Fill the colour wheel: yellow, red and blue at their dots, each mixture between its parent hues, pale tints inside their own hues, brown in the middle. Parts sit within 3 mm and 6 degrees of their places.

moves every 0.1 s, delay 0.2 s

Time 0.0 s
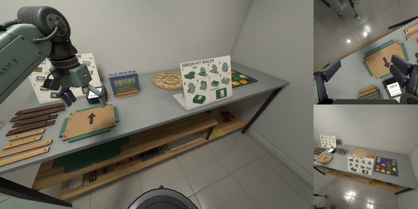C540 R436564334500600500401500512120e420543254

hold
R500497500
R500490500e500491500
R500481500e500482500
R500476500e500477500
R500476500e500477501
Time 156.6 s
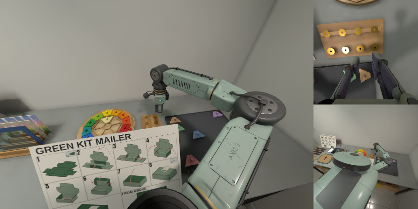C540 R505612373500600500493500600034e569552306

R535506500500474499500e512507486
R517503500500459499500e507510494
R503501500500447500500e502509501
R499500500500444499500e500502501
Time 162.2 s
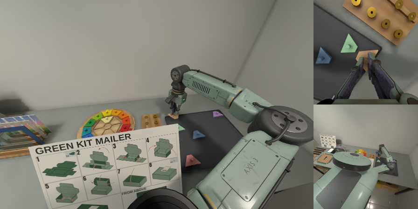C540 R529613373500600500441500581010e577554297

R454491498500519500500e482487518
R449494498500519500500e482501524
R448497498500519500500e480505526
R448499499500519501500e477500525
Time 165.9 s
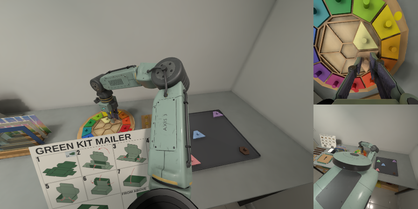C540 R436623370500600500527500596024e512536329

R540480489e542493487
R550490487499499500500e554504488
R554495486499498500500e559516489
R554498486499498500500e560525488
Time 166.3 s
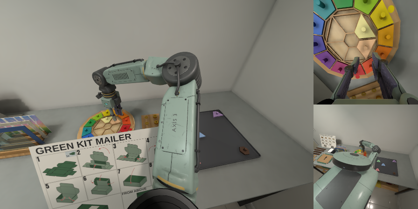C540 R445613368500600501529499596035e522531325

R555499486499497500500e557530486
R554499486500492499500e552523480
R553499486500487499500e546514474
R552499486499483499500e541508470
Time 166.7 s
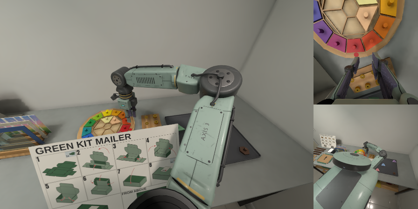C540 R467611362499600500525500597035e547540319

R550500487499481499500e537508469
R550501487499481499500e535509467
R550501487499481500500e533511465
R549501487499481500500e530511464
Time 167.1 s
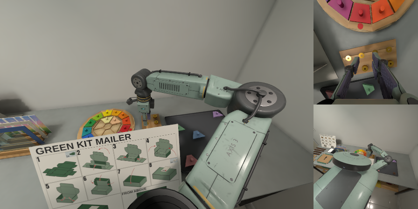C540 R489611356500600501503499600035e565545307

R549501487500481499500
R549501487500481499500
R549501487499481499500
R549502486499480500500e520513460
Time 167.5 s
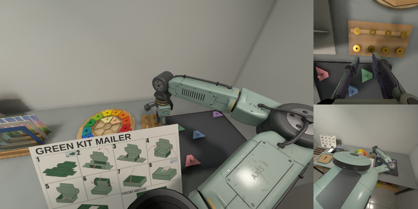C540 R511611350500600500475499597035e579550291

R548502484500480500500e516508458
R545502479500481499500e513504456
R542502473500481499500e511505453
R533502466499482499500
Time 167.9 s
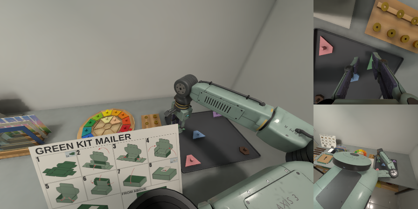C540 R531612344499600500449499586035e588555273

R523502465499480499500
R511502477499467500500
R503501492499453500500e504516494
R499501499500444500500e502516504
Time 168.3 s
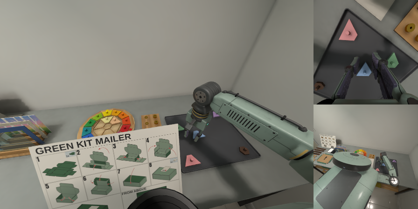C540 R545613333500600500430500571035e592559254

R499500501500444499500
R499500500500443499500e500504504
R500500501499444500500e500495500
R500500500499444500500
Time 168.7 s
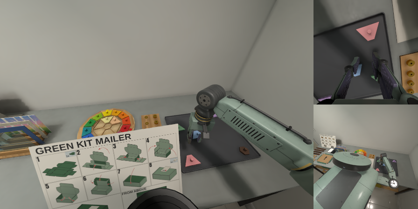C540 R546613329500600500400500501035e593566253

R500500500500443500500e500501500
R500500500500444500500e500495497
R500500500500443500500e500500500
R500500500500444500500e500500500
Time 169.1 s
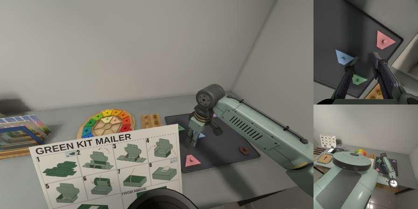C540 R546613329500600500431500428035e593567253

R500500500500443500500e500497498
R500500500500444500500
R500500500500444500500e500502501
R500500500500443500500e499494499
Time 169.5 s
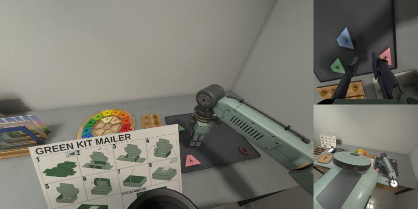C540 R546613329500600500506500400035e593565253

R500500499500443500500
R499500500500443500500e500501501
R500500501500444500500e499495500
R500500500500444500500e500500500
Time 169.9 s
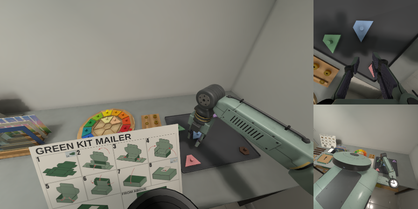C540 R546613329500600500577500436035e593567253

R500500497500447500500
R498501486500466500500
R496502475e501506479
R497501480
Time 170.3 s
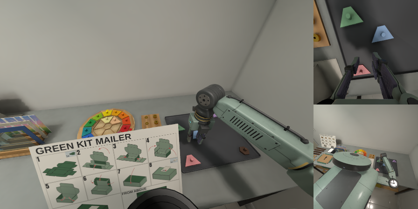C540 R546613329500600500599500511035e593568253

hold
hold
R500500500
R500500499500500500500
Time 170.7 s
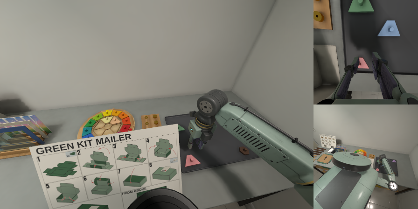C540 R545614322500600500597500522035e594570247

hold
R498502493
R495503480
R494507474
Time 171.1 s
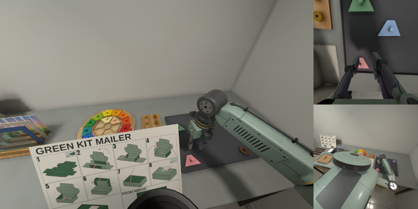C540 R545614321500600500597500522035e594570247

R494512475e498506478
R496512483
R498506492
hold
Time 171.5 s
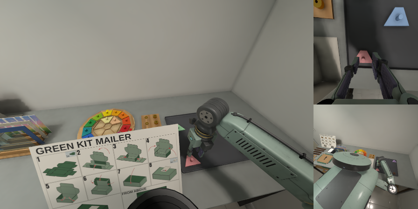C540 R543617312500600500597500522035e593572239

hold
R499507500
R499514500
R499515500
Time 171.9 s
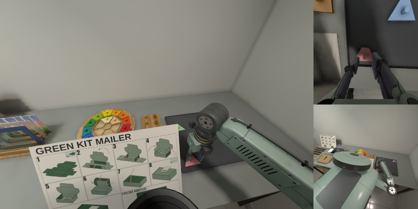C540 R542618310500600500597500522035e593573237

R500511500500500500466
R500508500
R500505500
hold
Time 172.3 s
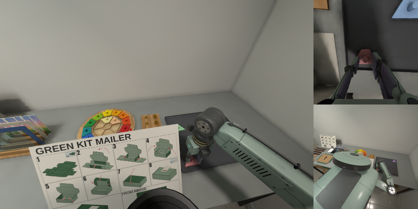C540 R542624310500600500597500522034e593576237

hold
hold
R500486500
R501472503e500483505
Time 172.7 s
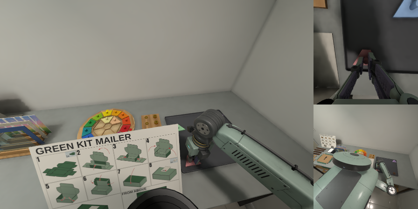C540 R542625310500600500597500522011e593577237

R505466516e501478515
R508469529e501480527
R509479541e500484538
R509491543500504500500e499488537
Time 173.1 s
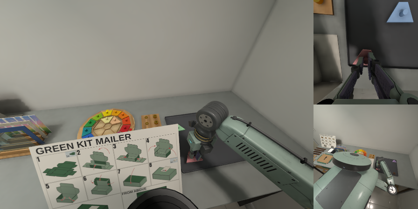C540 R542617311500600500597500522011e593572240

R506498530501523499500e498488523
R502500511501543499500e498486504
R500501501501555499500e498483494
R500501499501556500500
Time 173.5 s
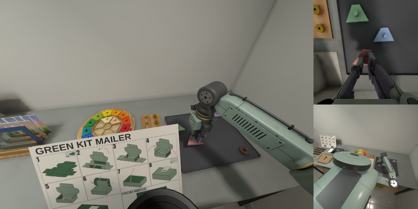C540 R546610327499600499599501517011e593566253

R500500500500557500500e496480495
R500500500500555501500e495478494
R500500500500557500500
R500500500500557500500e495479493
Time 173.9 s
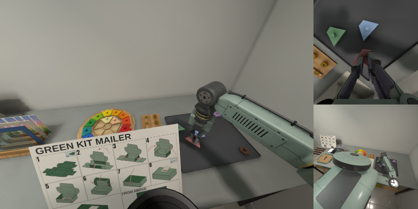C540 R546610329500600500577500436011e592558251

R500500500501556500500
R500500500501556500500e497492498
R500500500500557500500
R500500500500556501500e501504501
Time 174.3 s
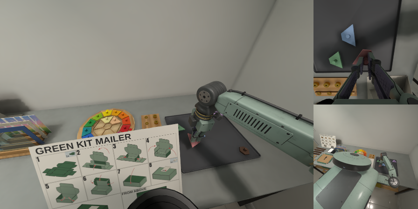C540 R546610329500600500505500400011e589549249

R501500500500557500500
R500500500500556500500e500500500
R500499500500557500500e500499500
R500500500500556500500e501503501
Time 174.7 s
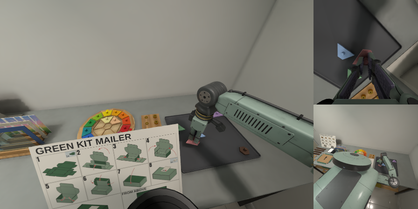C540 R546610329500600500431500428011e589549249

R500500500500557500500e501502500
R500500500500557500500
R500500500500557500500e500499499
R499500502500554500500
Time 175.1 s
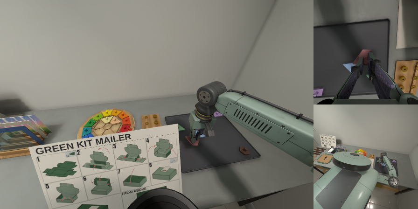C540 R546610329500600500400500502011e589549249

R493499516501540500500e502507519
R485498530500525500500e501508538
R472499536500518500500e495499549
R461499532500517500500e491497551
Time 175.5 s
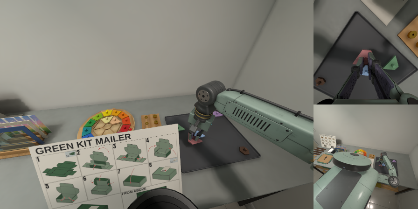C540 R545610331500600500426500568011e589549252

R454498524501518500500e490503548
R449499519501518500500
R448500513501518500500
R447500509501518500500e482501542
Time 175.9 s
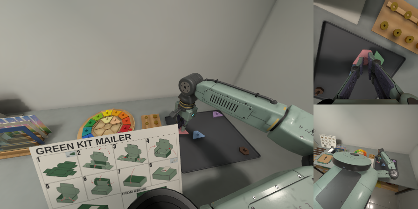C540 R530609344500600499447501585011e586550273

R446500507500519501500e480503542
R448500508500518501500
R447500507500518501500
R447501507501518501500e470498538
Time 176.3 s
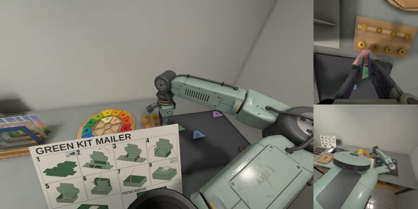C540 R508609349501600500471500596011e578548292

R447502507501519501500e468506540
R447502508500518500500
R447502508500516500500
R447502507501514501500e457486526
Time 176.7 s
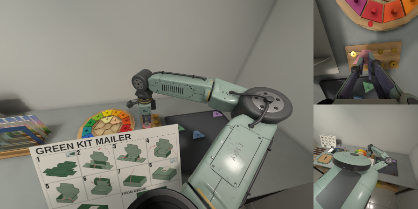C540 R486610352500600500497500600011e565547309

R447503507501509501500e453472517
R447503507e447464512
R449504507e447471510
R452505507501499501500e450481509
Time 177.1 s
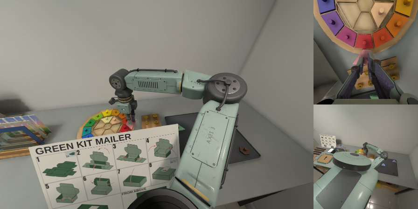C540 R463611355501600500517500599011e546541321

R462509506500498501500e462494509
R474510504e475501508
R487508502
R497503501501499500500
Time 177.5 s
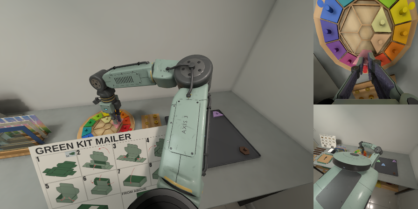C540 R444613358501600500516500599011e525533325

hold
hold
hold
R500496500e501497500
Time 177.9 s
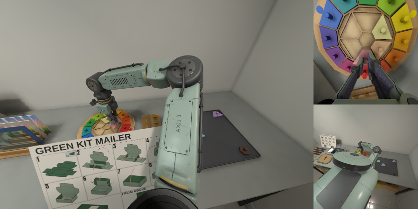C540 R440615358500600500515500599011e522534326

R500492500e501492500
R500491500e500491500
Re500495500
hold
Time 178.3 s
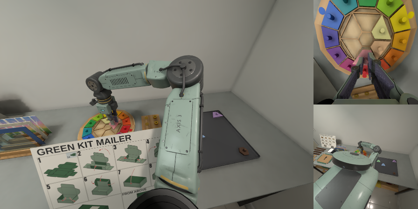C540 R440615358500600500515500599011e522535326

R500500500
hold
hold
R499513499500497500500e503514507
R499524498500495500500e505527513
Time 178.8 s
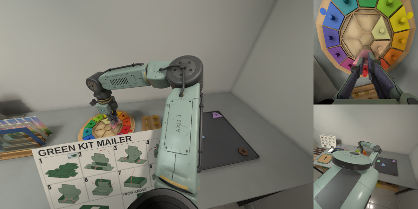C540 R440615358500600500515500599011e522534326

R499523499500496500500
R500513500
R500508500
R500508500e499499500
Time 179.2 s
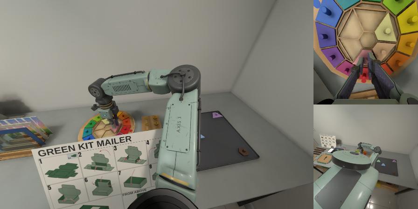C540 R440623358500600500510500599011e523541330

R500505500e499497499
hold
hold
R500500500500500500510
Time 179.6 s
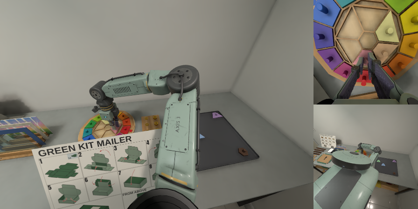C540 R440626358500600500510500600011e523542330

hold
hold
hold
R501498500500500500514
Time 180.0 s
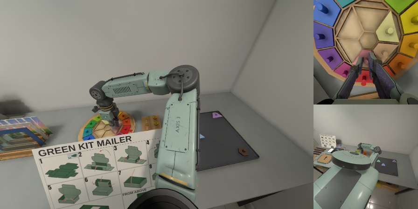C540 R440626358500600500510500600019e523542330

R502487501499503500500e500486493
R507475501499505501500e502475487
R522473504500507501500e517478484
R539480507500507500500e534494486
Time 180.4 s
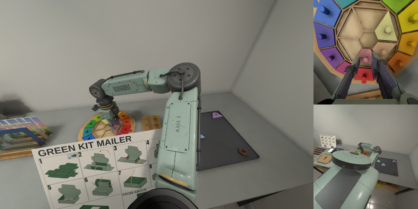C540 R441622358500600500513500599034e523539329

R551489510500506500500e547514490
R553496510500504500500e551529493
R554499510e550535492
R556499510499502499500e545526486
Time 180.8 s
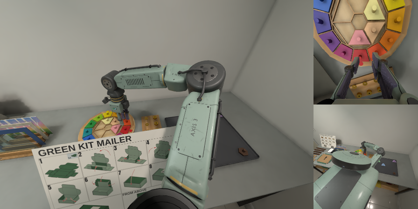C540 R457615361499600500521500598035e535536323

R555499510499501499500e539513480
R553499509e532504478
R554500509500499499500e530503476
R554500510e528504476
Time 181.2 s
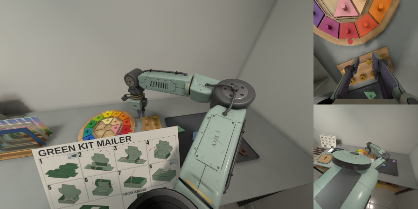C540 R480614365499600500523500597035e554547317

R553500510500499500500e525505477
R554499510500498500500e523505477
R554500510e520504478
R555500510
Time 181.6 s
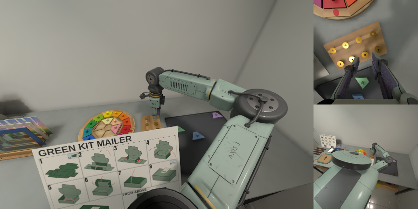C540 R503614369499600500522500598035e567549307

R554501509500499499500
R554501509
R554501510500499499500e511505486
R553501510e509503487
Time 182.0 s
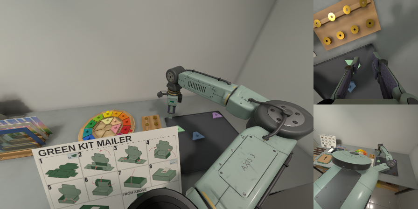C540 R526614373499600500520500598035e575551298

R554502510500499500500e508505489
R555502510e507507491
R554502509500499499500e505507495
R553502509500499499500e504507496
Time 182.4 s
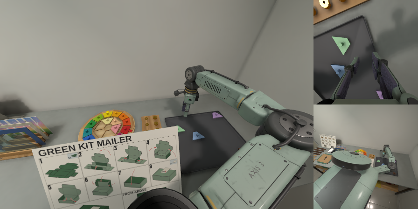C540 R549615377499600499518501598035e579554293

R554503510501499499500e502506501
R555503510501499499500e501507503
R554502510500499499500e498507506
R553503510500499499500e496508510
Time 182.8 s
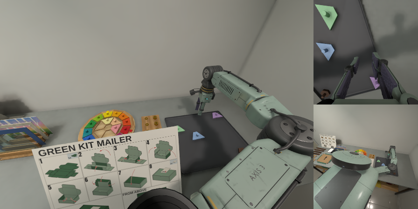C540 R572616381499600500517500599035e581557291

R552505510e494509514
R549507509501499500500e493510517
R538510507e493509515
R526513505500499499500
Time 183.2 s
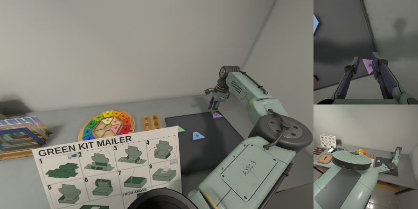C540 R594617385499600499516501599035e579561296

R512509504
hold
R500500500
R500500500
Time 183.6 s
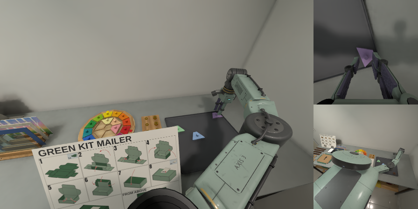C540 R603621387499600499515501599035e577565301

R500501500
R500507501
R500512501
R500514501
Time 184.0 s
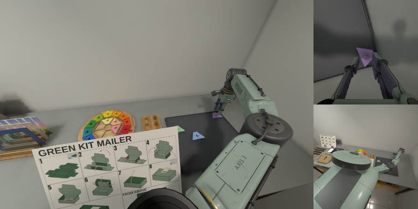C540 R603621387500600499515501599035e577565301

R500511501501500499466
R500507500
R500505500500500500500
hold
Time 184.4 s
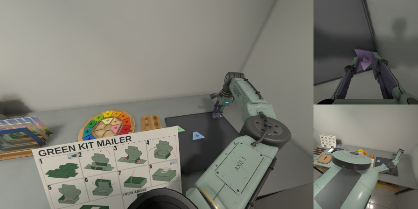C540 R604627387500600500515500599034e577567301

hold
hold
hold
hold
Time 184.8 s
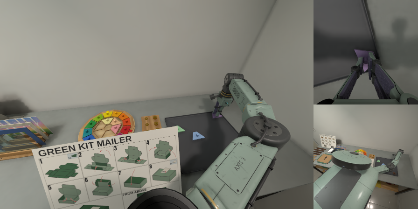C540 R603628387500600500515500599011e577568301

hold
R500486500
R497472499
R484465496
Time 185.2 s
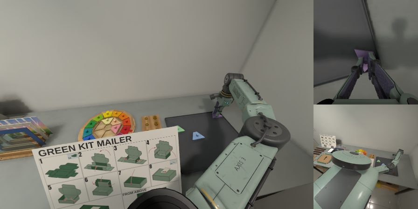C540 R603627387500600500515500599010e577568301

R470468493e505478485
R457479490e507480482
R450490488e508488482
R446498487e507492484
